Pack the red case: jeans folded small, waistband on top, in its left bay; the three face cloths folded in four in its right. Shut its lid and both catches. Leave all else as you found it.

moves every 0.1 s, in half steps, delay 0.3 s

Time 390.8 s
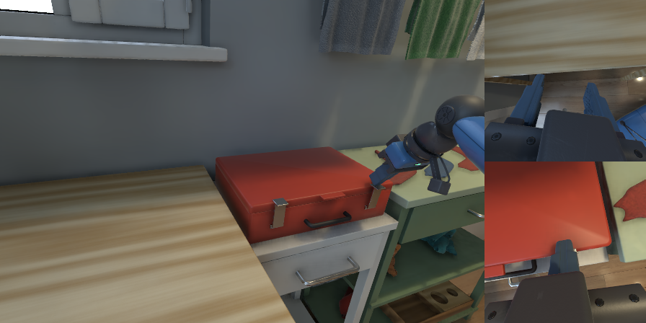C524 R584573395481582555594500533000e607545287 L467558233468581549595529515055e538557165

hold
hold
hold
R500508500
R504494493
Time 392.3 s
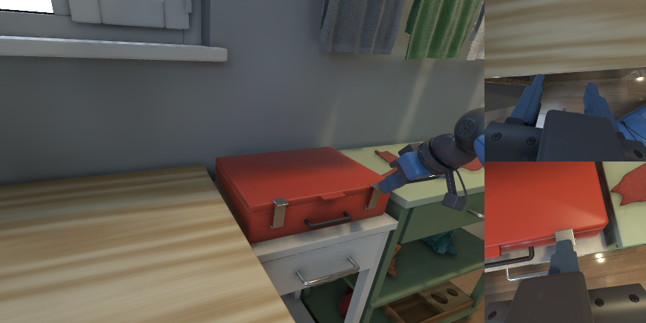C524 R586575389479579558594500533000e609549278 L467558233468581549595529515055e538557165

hold
hold
hold
R496516509
R495518513
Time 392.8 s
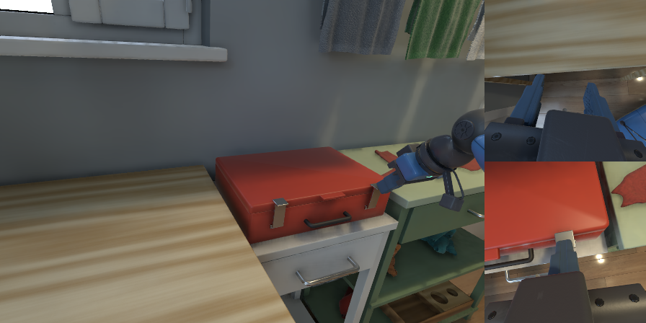C524 R586575389479578559594500533000e609549279 L467558233468581549595529515055e538557165

R495520515
R494522517
hold
hold
hold
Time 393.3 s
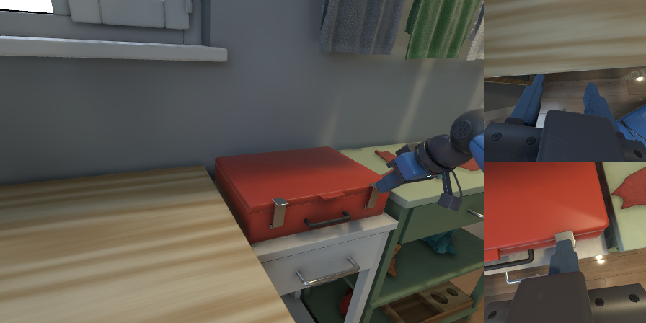C524 R586575390479578559594500533000e609549279 L467558233468581549595529515055e538557165

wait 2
R497510503
R501498496
R499486496496500499500
R498476500496500499500
R495478513494500499500
R490488526493500496500
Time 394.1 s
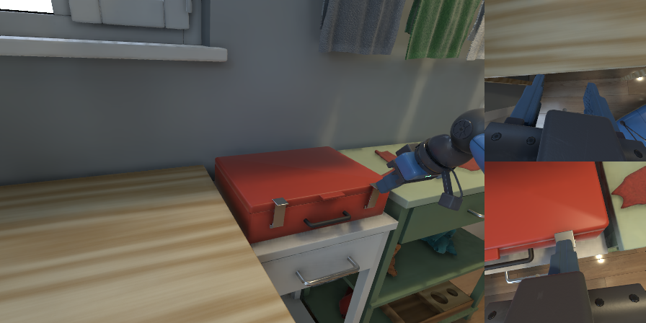C524 R586575389480579558594500533000e609549279 L467559234468581549595529515055e538557165

R490504526
R494516519498500500500
R497520512
R498520508
R499528506
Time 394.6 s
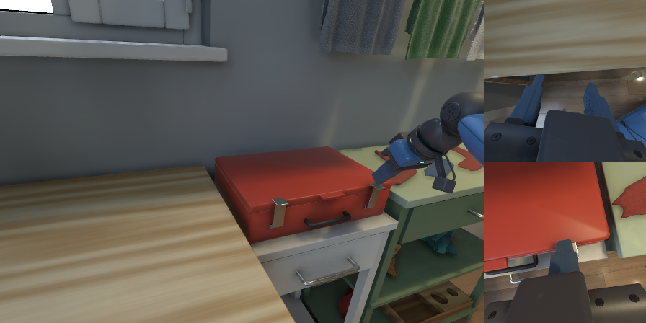C524 R584573394481582554594500533000e607545286 L467558233468581549595529515055e538557165

R496536509
R495538513
R495540513
R497540514
hold
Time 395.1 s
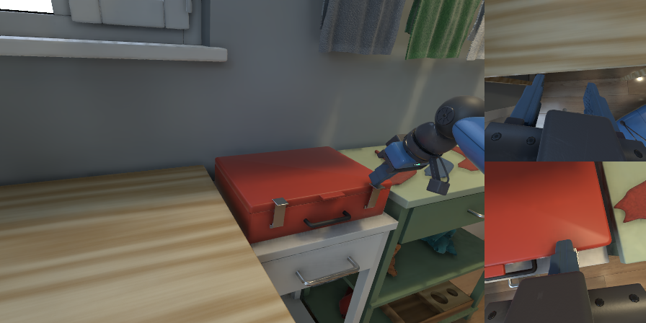C524 R583573395481581555594500533000e607544287 L467558232468581549595529515055e538556165

hold
hold
R495540515
R494540517
R494540519
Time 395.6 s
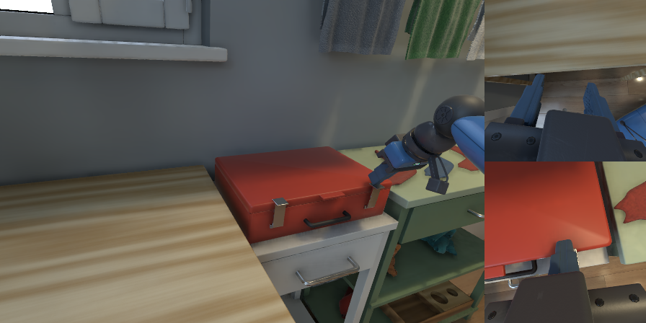C524 R583573396481581555594500533000e607544288 L467558232468581549595529515055e538557165

R494540517
hold
hold
hold
R499528506
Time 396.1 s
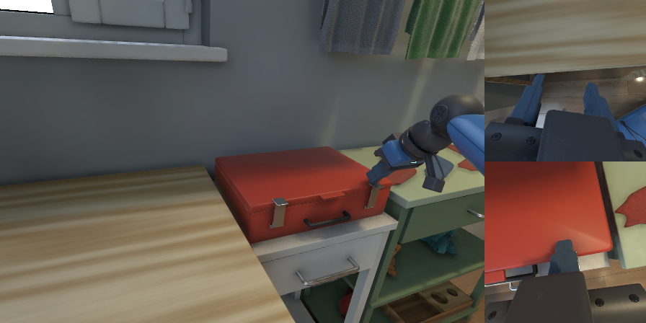C524 R583573398481581555594500533000e606543290 L467558232468581549595529515055e538557165

R499518504
R500504500
R501490496
R503470488
R500454480502500500515
R497456467504500501500
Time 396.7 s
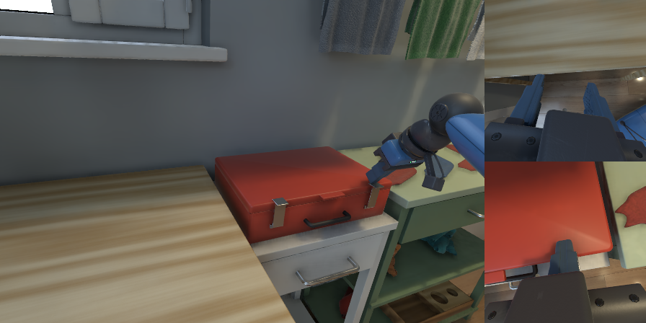C524 R583573398481582554594500534000e606544289 L467558234468581549595529515055e538557165

R492464453504500501540
R484464433505500503540
R478462415509500504540
R474468406509500504536
R470476405506500501540
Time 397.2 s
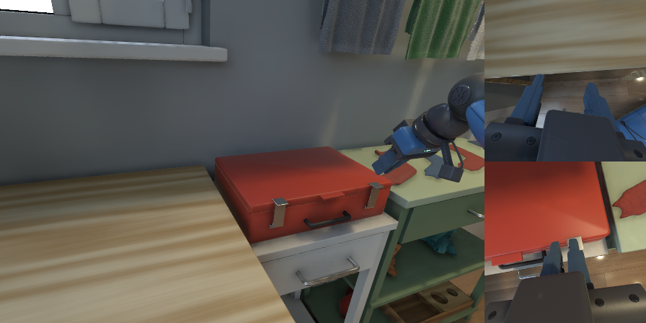C524 R581562386480580557594500533026e607548282 L467558233468581549595529515055e538557165

R466482404506500501528
R465488406505500503524
R468494421503498503500
R474496441502498500500
R487500468
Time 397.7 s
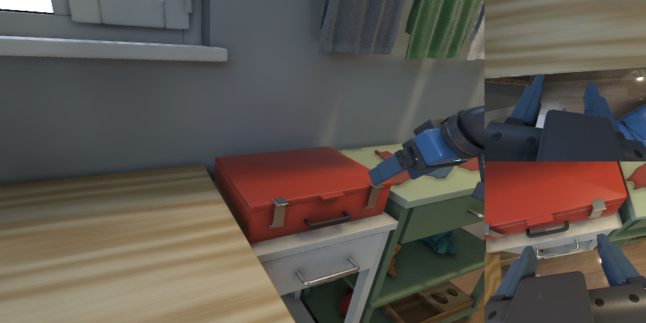C524 R572555360478575562594500533093e608555261 L467558233468581549595529515055e538557165

R494502490
hold
hold
hold
hold
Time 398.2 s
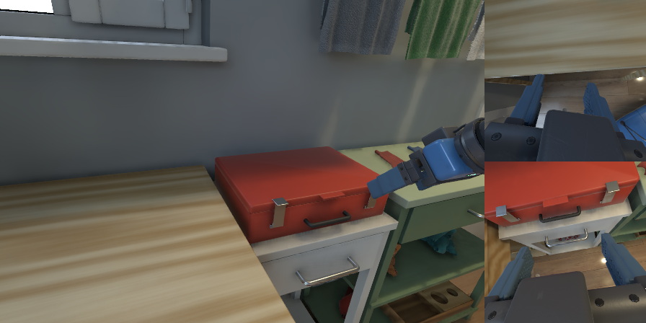C524 R569555352478575563594500534093e609556255 L467558233468581549595529515055e538557165

hold
hold
hold
hold
hold
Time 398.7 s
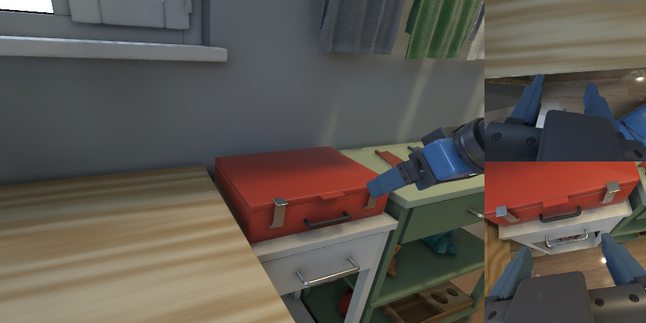C524 R569555352478575563594500534093e608556255 L467558233468581549595529515055e538557165

hold
hold
hold
hold
hold
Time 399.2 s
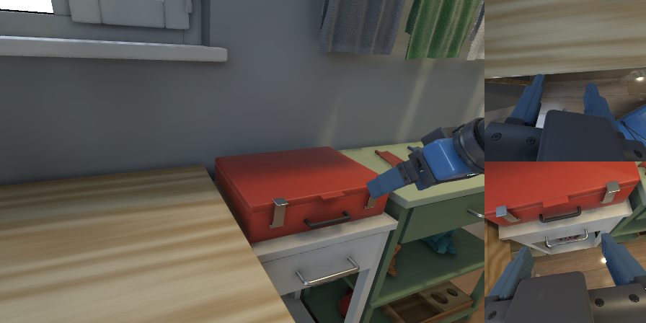C524 R569555353478575563594500534093e608556255 L467558233468581549595529515055e538557165

done
